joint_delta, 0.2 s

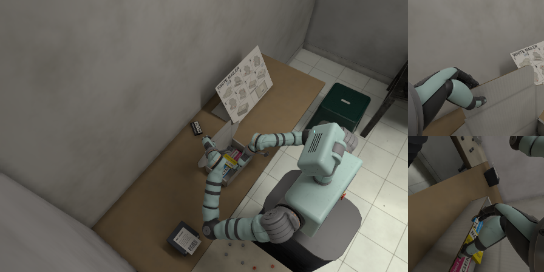R joints 30 24 -40 110 67 -83 -15, 406 -8 61, 31 0 -95, 1 100 0, 76, tips 12 -5 104, 18 84 105, 3 83 106. L joints 44 36 -28 116 52 -76 86, 537 61 267, 25 -56 -79, -95 1 -30, 12, tips 13 -26 104, 18 -52 105, 3 -49 105. Torso joints 286. Base. Camera 14 586 1542, 38 -35 -86, -74 -66 -6

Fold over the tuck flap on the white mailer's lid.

Rt501500500i501499500m500500500 L500500500500501499501492t500496500i500504500m500505500 B500500500
